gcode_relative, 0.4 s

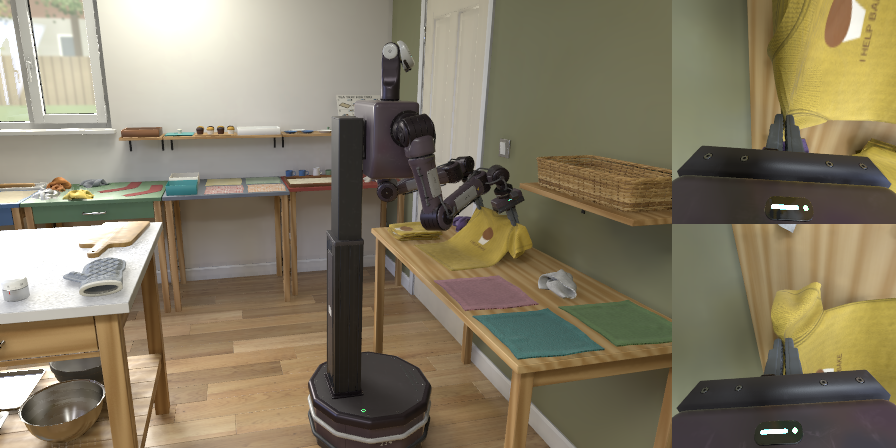R 539 -116 166, 43 0 -90, -90 0 -43, 3. L 538 159 165, 43 0 -90, -90 -1 -43, 3. Base. Camera -531 -1784 676, 20 94 -27, 98 -21 0

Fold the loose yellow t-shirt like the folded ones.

T1 G91 G1 X8.1 Y6.1 Z63.6 A0.5 B-9.3 C0.0 S0.0
T2 G91 G1 X8.1 Y5.8 Z64.0 A0.0 B-9.5 C-0.1 S0.1
